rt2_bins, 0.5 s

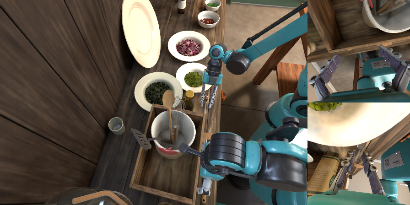R 390 -195 28, -2 59 -81, -100 -2 0, 26. L 410 157 198, 0 0 -100, 0 -100 0, 116. Camera 523 270 832, 14 -46 -88, -98 -21 -4

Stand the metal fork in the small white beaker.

0 128 128 125 128 128 128 198 128 128 128 128 128 128 0
